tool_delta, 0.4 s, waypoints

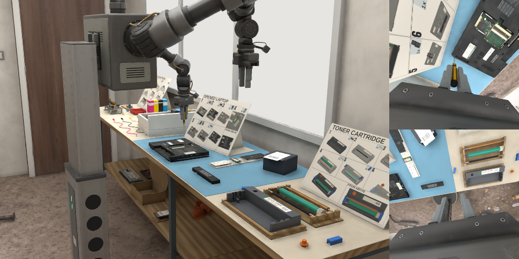R 195 216 1611, 0 100 0, 48 0 -88, 30. L -59 501 2320, 0 100 0, -75 0 -66, 14. Base. Camera 1457, 0 24 97, 100 0 0

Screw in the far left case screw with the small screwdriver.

R501500500 L499501498500500477486 B500500499
